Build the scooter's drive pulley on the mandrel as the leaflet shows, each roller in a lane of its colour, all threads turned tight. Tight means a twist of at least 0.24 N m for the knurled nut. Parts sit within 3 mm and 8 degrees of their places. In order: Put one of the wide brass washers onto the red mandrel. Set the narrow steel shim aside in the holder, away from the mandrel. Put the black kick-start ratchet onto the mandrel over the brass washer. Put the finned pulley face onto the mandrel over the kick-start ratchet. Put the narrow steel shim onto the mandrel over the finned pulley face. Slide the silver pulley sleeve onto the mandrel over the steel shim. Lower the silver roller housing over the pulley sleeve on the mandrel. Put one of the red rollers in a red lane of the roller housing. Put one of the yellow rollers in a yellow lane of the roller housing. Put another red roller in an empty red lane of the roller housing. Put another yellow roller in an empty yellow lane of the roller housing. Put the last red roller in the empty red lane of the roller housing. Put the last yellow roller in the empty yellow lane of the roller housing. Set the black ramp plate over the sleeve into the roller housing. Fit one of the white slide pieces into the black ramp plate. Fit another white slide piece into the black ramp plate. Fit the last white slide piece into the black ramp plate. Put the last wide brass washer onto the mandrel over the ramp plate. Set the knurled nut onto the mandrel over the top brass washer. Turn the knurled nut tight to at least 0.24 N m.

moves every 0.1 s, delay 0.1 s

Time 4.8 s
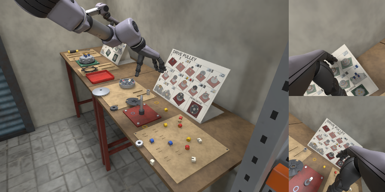C531 R505589448500600500585500553096t515488623i526605624m505606625r484606622l460602603e435508378 L441589665500600500415500447096t515512623i526395624m505394625r484394622l460398603e365549595

hold
Rm500498500
Rm500481499r501490501l500498501
Rm500456485r504458494l505476507
Rm500444462r505436467l511447495
Ri500499500m500457456r504447447l512439467
Rm500480467r501475456l508459453
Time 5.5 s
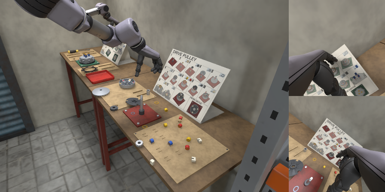C531 R505589448500600500585500553074t515488623i526605625m505548592r489543593l471550599e435508378 L441589665500600500415500447096t515512623i526395624m505394625r484394622l460398603e365549595

Rm500495486r500496477l502488464
Ri500501500m500499493r500499493l499501484
Ri500499500m500500495r500500495l500501494
R500501498t500503501i499492501r500501496l500500496
R500502496t500507501i499488501
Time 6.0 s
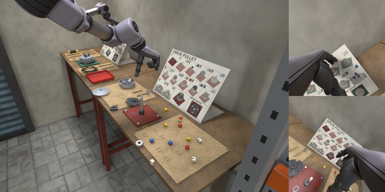C531 R505589448500600500585500553070t515488623i526602625m505543574r489540567l473537560e435507378 L441589665500600500415500447096t515512623i526395624m505394625r484394622l460398603e365549595

R499508491t500510501i499488500
R498517485500501500500t500511501i499489496
R497527480500502500500t500510498i499489491
R497535478500503500500t500511493i499490487
R497541479500504500500t500511489i499490488
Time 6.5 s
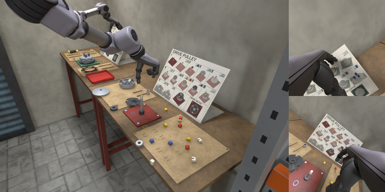C531 R504599440500600500586500551043t515505623i524582617m505543574r489540566l473538559e427515379 L441589665500600500415500447096t515512623i526395624m505394625r484394622l460398603e365549595

R497543481500505500500t500511486i499491493
R497543484500505500500t500510490i500496497
R498544485500505500500t500505494i500497499
R498544488499505500500t500503498
R499545490499505499500t500502499i500499500
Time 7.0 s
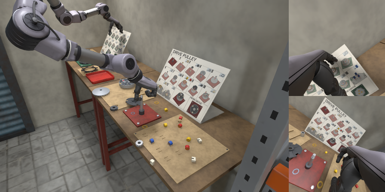C531 R502621432499600500590500544026t515517609i523573610m505543574r489540566l473538559e415535392 L441589665500600500415500447096t515512623i526395624m505394625r484394622l460398603e365549595

R499546492500505499500t500505499i500498499r500500499
R499545493500504500500t500502500i500499500r500499500
R500541495499504500500
R500534497
R500525499
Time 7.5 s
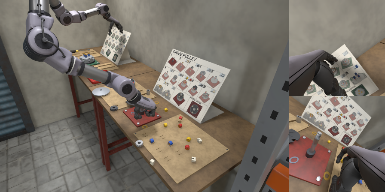C531 R502643429500600500593500537023t515520608i523572609m505543574r489539566l473538559e414549407 L441589665500600500415500447096t515512623i526395624m505394625r484394622l460398603e365549595

R500518499r500501500
R500511500500501500500
hold
hold
hold
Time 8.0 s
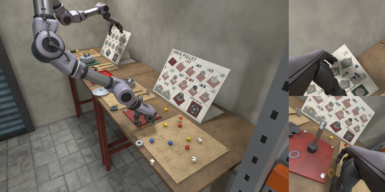C531 R502648429500600500593500536023t515520608i523572609m505543574r489540566l473537559e416551411 L441589665500600500415500447096t515512623i526395624m505394625r484394622l460398603e365549595

hold
R500506500
R500513499
R500515500
R500513500
R500511500
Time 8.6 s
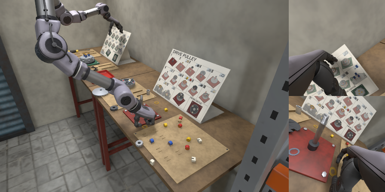C531 R502653428500600500593500536023t515520608i523572609m505543574r489540566l473538559e418553415 L441589665500600500415500447096t515512623i526395624m505394625r484394622l460398603e365549595

R500508500
hold
hold
hold
Rt500502500i500498500
Rt500505500i499495500
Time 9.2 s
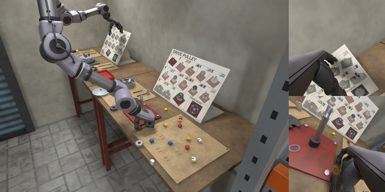C531 R502656428500600500593500536023t515520608i523572609m505543574r489540566l473538559e419554417 L441589665500600500415500447096t515512623i526395624m505394625r484394622l460398603e365549595

Rt500505500
Rt500504500i499495500
Ri499495500
Ri499495500
Rt500502500i500495500
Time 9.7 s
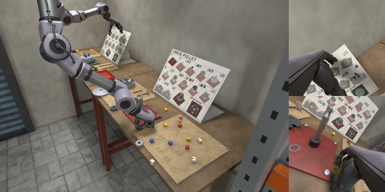C531 R502656428500600500593500536014t515526608i522564610m505543574r489540566l473538559e419554417 L441589665500600500415500447096t515512623i526395624m505394625r484394622l460398603e365549595

Rt500503500i500495500
Rt500499500i500499500
R500501500t500502499i500498499m500500499r500500499
R500501500t501504498i500496497m500500497r500500497l500500497
R500499500i500497498
R500496500t501505498i500495498m500500497r500500497
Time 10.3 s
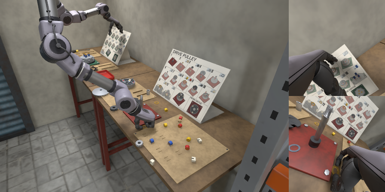C531 R502656428500600500593500536012t516526609i522562610m505543572r489540564l473538558e419553417 L441589665500600500415500447096t515512623i526395624m505394625r484394622l460398603e365549595

R500493500m500500497r500500497l500500498
R500491500m500500497l500500498
R501490500t500504499m500500497r500500497l500500498
R500491500
R500494500m500500497r500501497l500501498
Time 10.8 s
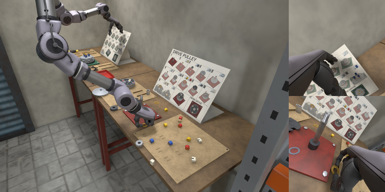C531 R502652428500600500593500536012t516526608i522562610m505544568r489540561l473538555e417552414 L441589665500600500415500447096t515512623i526395624m505394625r484394622l460398603e365549595

hold
hold
Rm500501499r500501499l500501499
R500499500
R500492500
R500483500
